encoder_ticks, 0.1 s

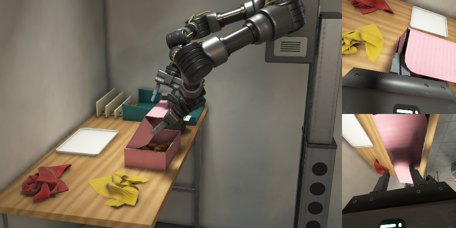R joints 71 6 -90 87 -55 -32 67, 547 85 248, 34 40 -85, -94 7 -35, 54. L joints 70 36 -124 109 -2 -65 -62, 542 209 168, 72 -4 -69, -5 -100 1, 2. Torso joints 946. Base. Camera 208 1891 828, 15 -93 -33, -99 -16 0
2856,2113,1025,3042,1420,1679,2805,54,2845,2453,633,3283,2027,1314,1337,2,946,0,0,2048

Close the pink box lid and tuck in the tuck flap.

2861,2115,1029,3056,1410,1674,2815,54,2840,2455,652,3283,1995,1314,1351,0,946,0,0,2048
